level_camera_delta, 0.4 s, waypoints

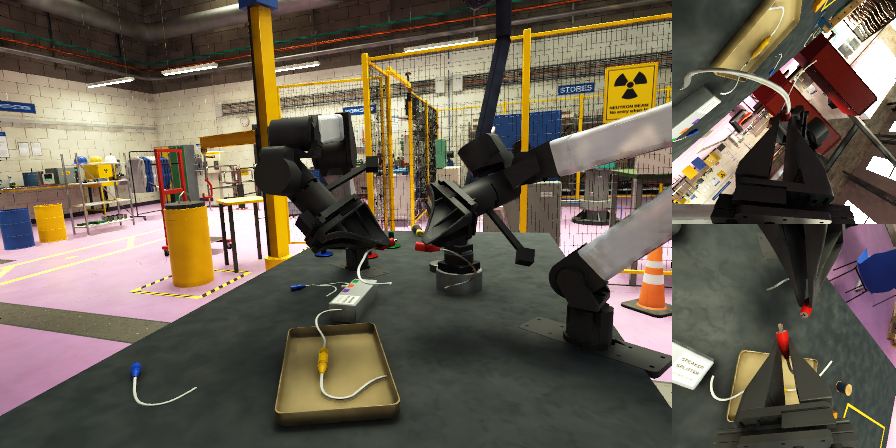R 68 140 647, 63 73 -28, 34 -58 -74, 13. L 141 142 623, -92 29 -26, -10 -82 -57, 13. Camera 1159, -1 16 99, 100 6 0

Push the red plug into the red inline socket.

R490520500538540492495 L480505510462511489495
